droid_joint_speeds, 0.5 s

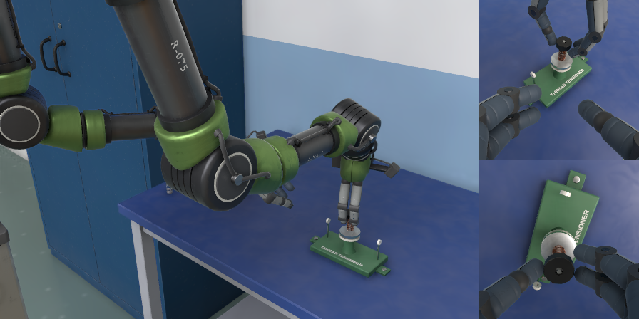R joints -4 11 78 19 -54 149, 591 -154 110, -1 0 -100, -88 -48 1, 27, tips 0 -23 146, 12 22 147, -12 21 147. L joints -19 -5 90 62 -68 32, 489 -60 152, 59 -52 -62, -66 -75 0, 34, tips 0 26 146, 12 -25 146, -12 -25 146. Torso joints 816. Base. Camera -198 -751 708, 57 69 -44, 76 -65 -3

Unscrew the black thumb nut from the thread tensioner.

[0.14, 0.15, -0.20, 0.75, -0.56, -1.48, 0.96, 0.000, 0.017, -0.006, 0.000, -0.011, -0.004, 0.000, -0.011, -0.003, 0.00, 0.00, 0.00, 0.00, 0.00, 0.00, 0.73, 0.000, 0.000, 0.000, 0.000, 0.000, 0.000, 0.000, 0.000, 0.000, 0.000, 0.000, 0.000, 0.000]
